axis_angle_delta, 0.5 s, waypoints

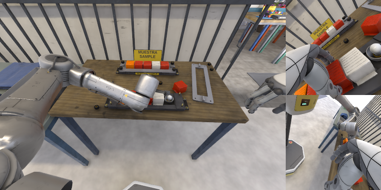R 418 -321 1111, 0 0 -100, 0 100 0, 59, tips 12 13 134, 26 88 135, 7 88 135, -11 44 71. L 590 72 922, 11 7 -99, -98 -14 -12, 57, tips 13 -14 134, 26 -86 135, 7 -87 135, -12 -47 60. Base. Head 11 46. Camera 134 13 1405, 68 13 -72, 18 -98 0

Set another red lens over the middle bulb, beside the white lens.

right position: 0.0 0.1 0.1; rotation: -1.00 0.06 0.08 0.1; gripper: 5.9; thumb: 0.0 -0.1 0.0; index: 0.0 0.0 0.0; middle: 0.0 0.0 0.0; ring: -0.1 0.0 0.0
left position: 0.2 0.2 -0.6; rotation: -0.60 0.80 0.02 5.9; gripper: 4.2; thumb: 0.2 -1.9 -0.2; index: -0.2 0.9 -0.1; middle: 0.0 0.8 -0.1; ring: 0.0 0.0 0.0
base: 0.0 0.0 0.0
